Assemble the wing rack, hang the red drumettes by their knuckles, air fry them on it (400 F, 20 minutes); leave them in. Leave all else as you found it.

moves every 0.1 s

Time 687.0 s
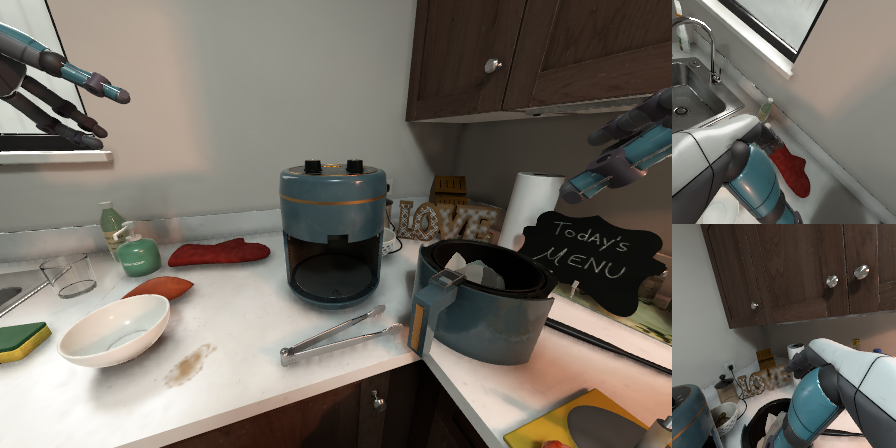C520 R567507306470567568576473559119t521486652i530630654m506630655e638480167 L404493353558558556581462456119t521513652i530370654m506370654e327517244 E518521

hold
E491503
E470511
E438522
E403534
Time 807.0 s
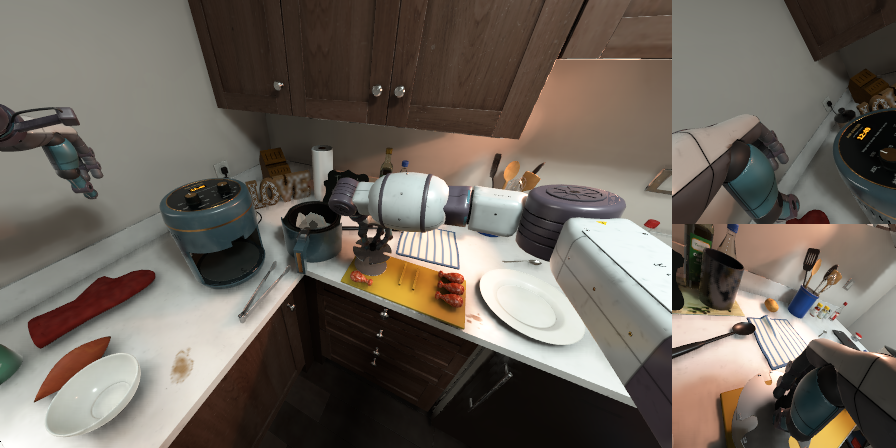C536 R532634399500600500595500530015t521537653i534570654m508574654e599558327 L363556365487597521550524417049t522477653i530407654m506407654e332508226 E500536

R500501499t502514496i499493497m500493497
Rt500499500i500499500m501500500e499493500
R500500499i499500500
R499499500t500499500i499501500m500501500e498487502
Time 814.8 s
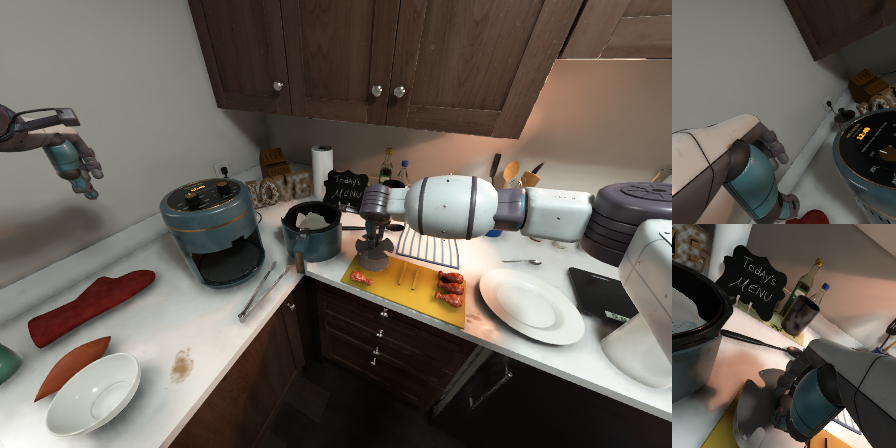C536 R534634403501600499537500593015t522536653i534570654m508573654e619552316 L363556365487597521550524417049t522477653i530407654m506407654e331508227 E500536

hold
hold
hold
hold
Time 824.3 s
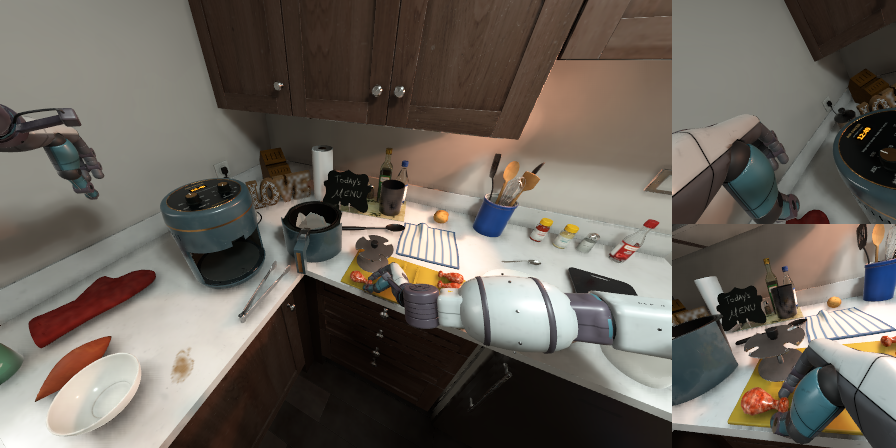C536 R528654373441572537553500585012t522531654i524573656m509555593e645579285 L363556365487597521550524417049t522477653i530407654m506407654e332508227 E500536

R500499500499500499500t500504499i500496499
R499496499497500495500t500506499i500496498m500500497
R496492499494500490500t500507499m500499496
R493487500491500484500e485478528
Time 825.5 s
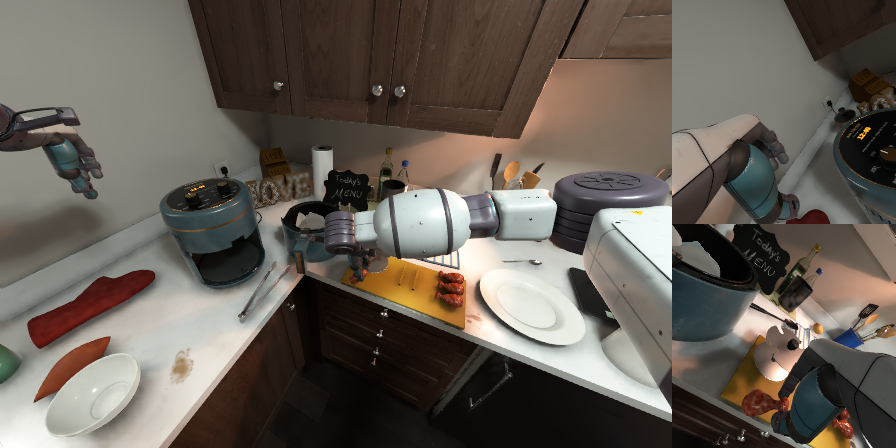C536 R521636371521597487552500585011t521532653i524573655m509555585e606551324 L363556365487597521550524417049t522477653i530407654m506407654e332508227 E500536

R482478503483499472500e428471529
R486484507490496482500e452479517
R491491511496491492500
R494497515499482498500
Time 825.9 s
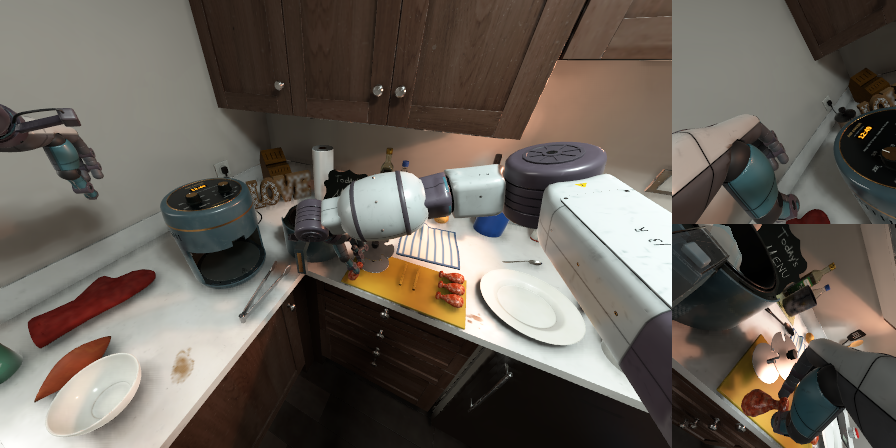C536 R517631374542588479545500589011t521532653i524573655m509555585e587543332 L363557365487597521550524417049t522477653i530407654m506407654e332508226 E500536

R494499517500475500500
R491501519500471501500e509488496
R489502521501470501500e511488495
R488502523501470501500e513490495
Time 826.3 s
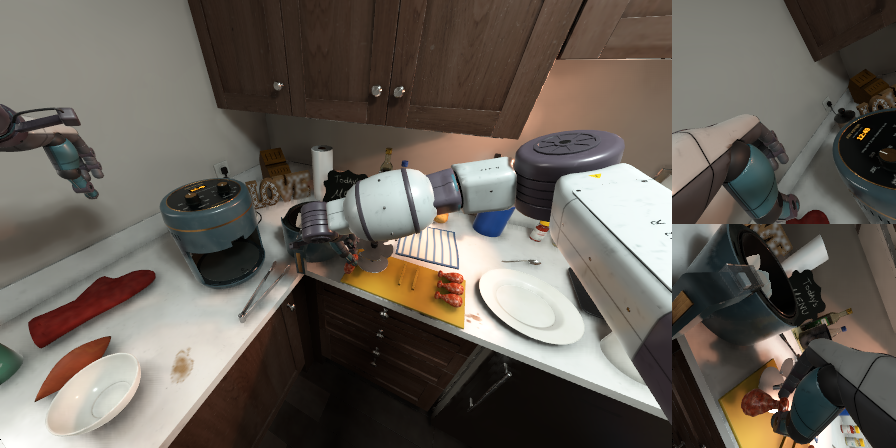C536 R513631383548588496507500600011t521532653i524573655m509555585e589538331 L363556365487597521550525417049t522477653i530407654m506407654e332508227 E500536

R489504523500470501500e516494494
R491503521500473501500e516496494
R493501519501476502500e515496494
R494502513500482502500
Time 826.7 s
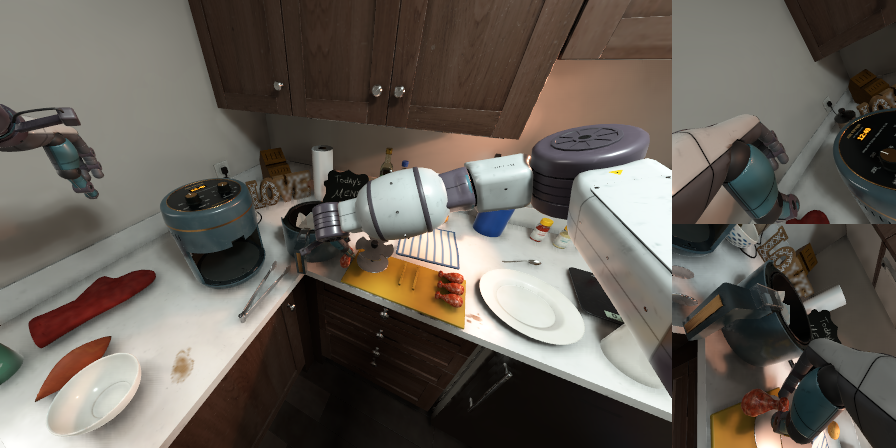C536 R509632392546588513472500596011t521532653i524573655m509555585e594536329 L363556365487597521550524417049t522477653i530407654m506407654e332508227 E500536

R496502509500487501500
R497500506500493501500
hold
hold
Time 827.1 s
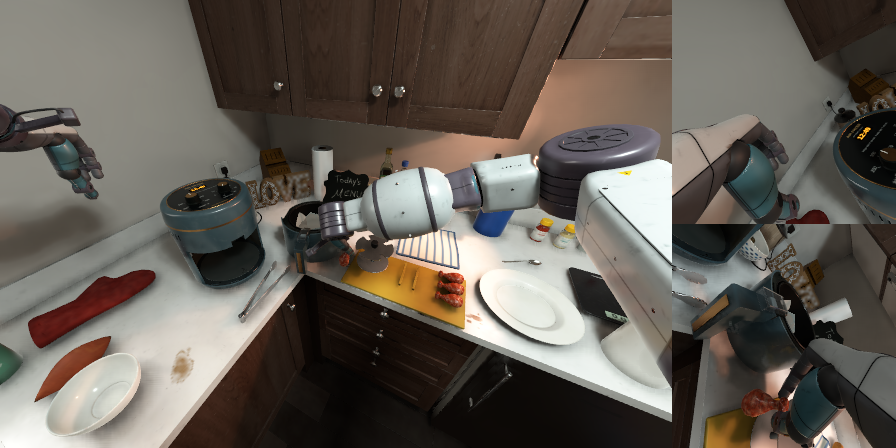C536 R509633393544588516464501593011t521532653i524573655m509555585e596536328 L363556365487597521550524417049t522477653i530407654m506407654e332508227 E500536

hold
R501500500
R508503503
R515505507
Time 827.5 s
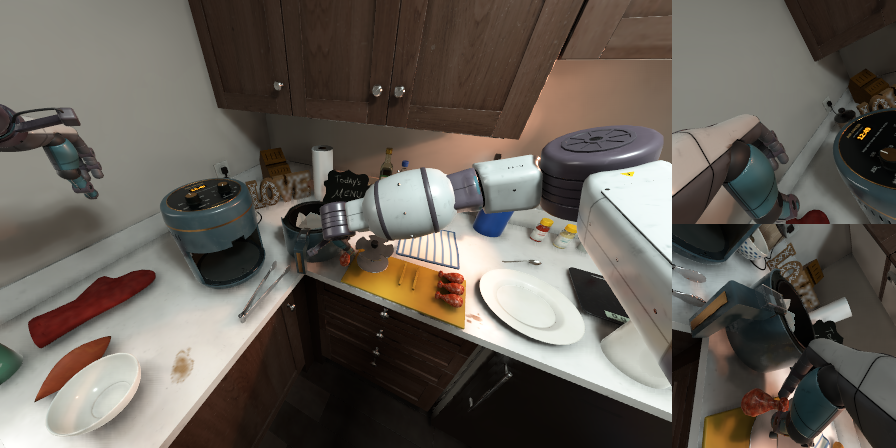C536 R510633394544588517464501593011t521532653i524573655m509555585e597536328 L363556365487597521550524417049t522477653i530407654m506407654e332508227 E500536

R519505508
R517503508
R515501506e510498495
R515500506e510497495
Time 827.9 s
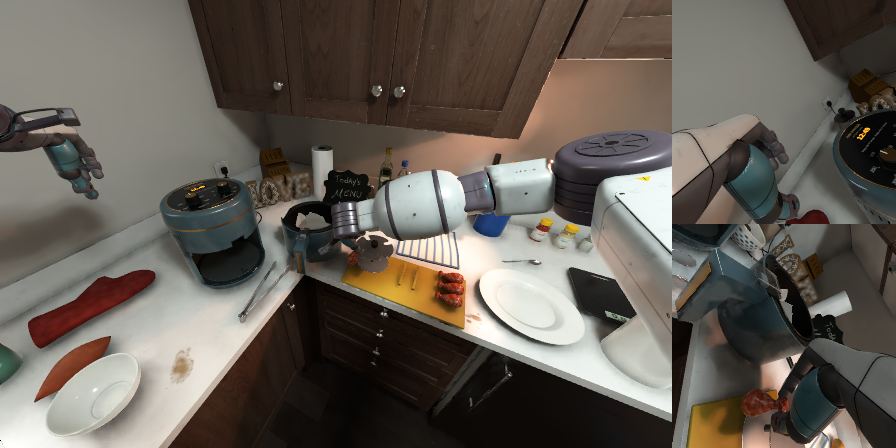C536 R517635397544588516464501593011t521532653i524573655m509555585e601537326 L363556365487597521550524417049t522477653i530407654m506407654e331508227 E500536

R514499506e510497495
R512502505t501505500e509500496
R509503503e506501497
R507503503e504501498
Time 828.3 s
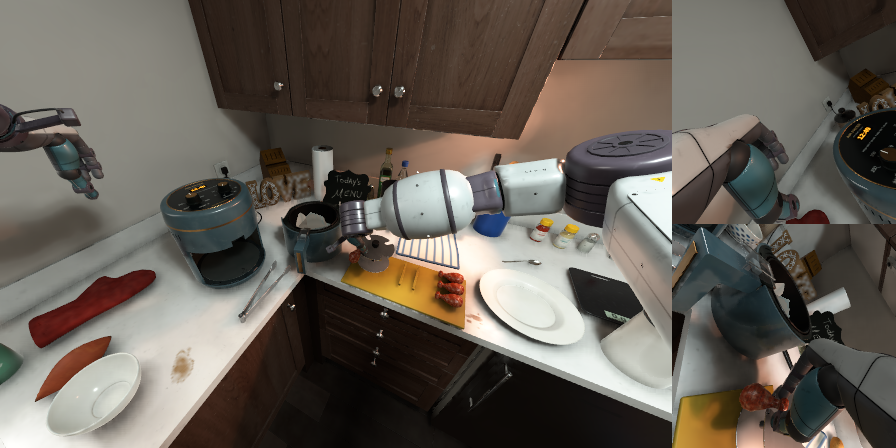C536 R521635399544588517464500593010t522532654i524572655m509555585e605537324 L363556365487597521550524417049t522477653i530407654m506407654e332508227 E500536

hold
hold
R501502500500500500500
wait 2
Rt500504499i500497499
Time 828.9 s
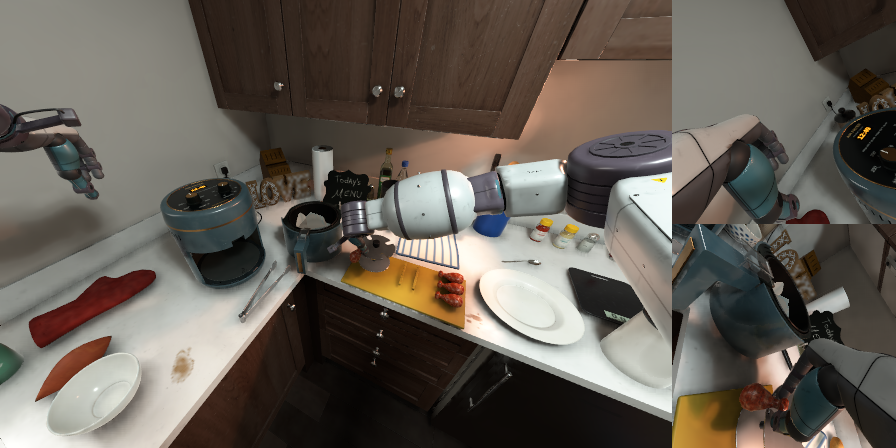C536 R522635399544588517464500593010t522532654i524572655m509555585e605537324 L363557365487597521550524417049t522477653i530407654m506407654e332508227 E500536

R501501500t500501500i500499500
R501500500t500499500i500501500
R501499500
R500498500t500499500i500501500
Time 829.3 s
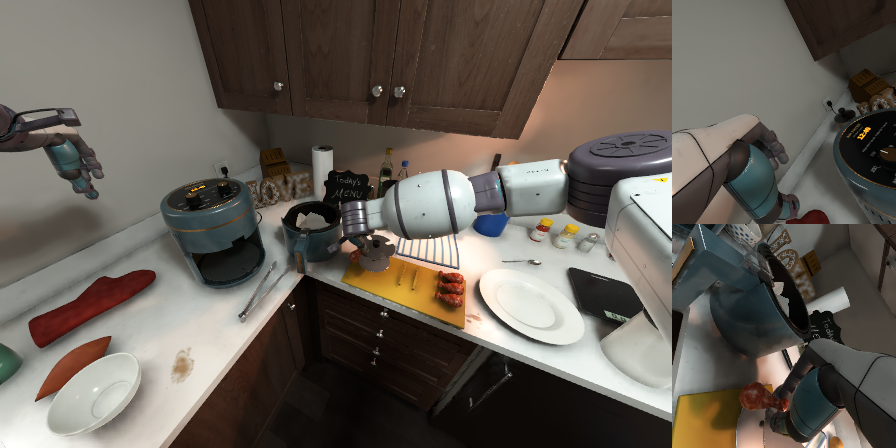C536 R522635399544588517464500593012t522531654i524573655m509555585e606537324 L363556365487597521550524417049t522477653i530407654m506407654e332508227 E500536

R500495500t500499500i500501500
R498485499t500497500i500503500
R499475498t500494499i499509499m500500502e503485497
R508474496500504502500i498513499m500500503e510485493
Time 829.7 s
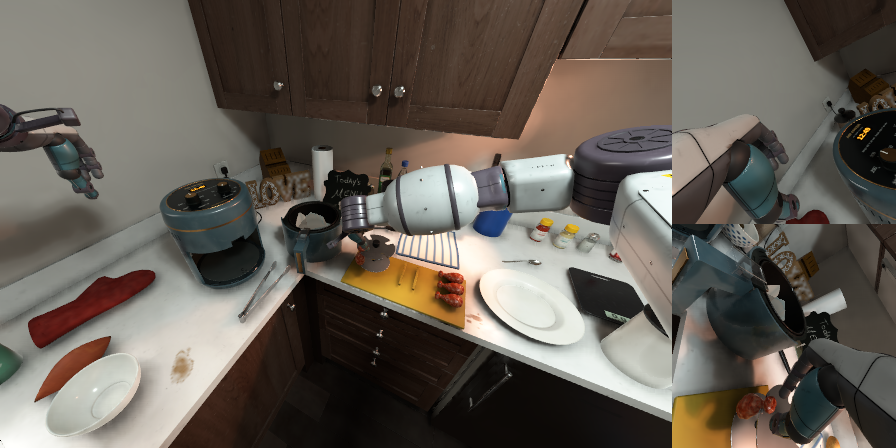C536 R522630399544588517464500593017t522528654i524577655m509554585e606534323 L363556365487597521550524417049t522477653i530407654m506407654e332508226 E500536

R523481493500510504500t499498500i498510500m500501504e520491488
R543496491501517507500t499501500i499505500m500500503e532502482
R558506489501521509500t500503500m500500503e541509476
R566515487501524510500t500504500m500500503e545515472
